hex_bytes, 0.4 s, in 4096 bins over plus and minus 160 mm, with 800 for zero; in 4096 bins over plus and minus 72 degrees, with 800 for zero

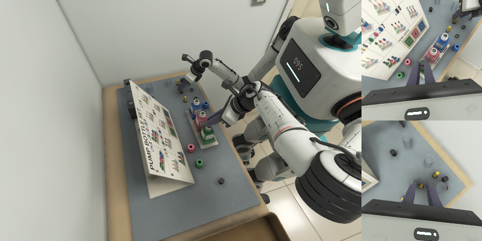R -5 697 756, -44 87 24, 47 0 88, 32. L 115 589 425, -44 87 24, 47 0 88, 13. Base. Camera 754, -1 81 59, 100 1 0

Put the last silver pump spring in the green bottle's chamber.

7B6801882800800800BF87A97FF897800800800EDD800800800
